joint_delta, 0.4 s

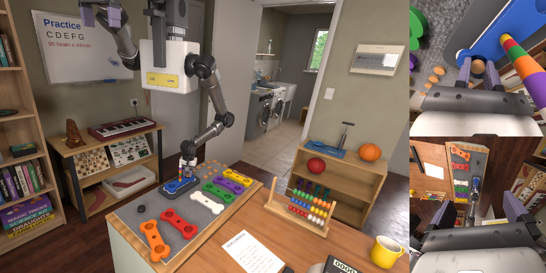R joints 124 -19 -108 21 -50 110 -138, 569 100 818, 0 0 -100, 0 -100 0, 94. L joints -32 16 -17 111 4 -76 34, 159 212 70, 0 0 -100, 21 -98 0, 28. Torso joints 719. Base. Camera 1116 670 763, -86 -33 -39, -38 92 6

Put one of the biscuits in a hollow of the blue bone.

L504499499483500514498509 B500500500
